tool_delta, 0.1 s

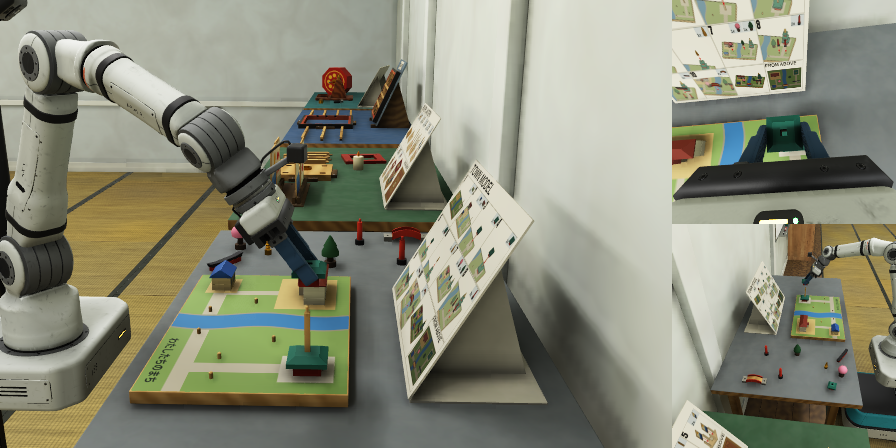R -37 323 899, 58 82 -1, -3 1 -100, 46. Base. Camera 495, 0 28 96, 100 0 0

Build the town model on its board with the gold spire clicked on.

R489515508500500499490 B500500500
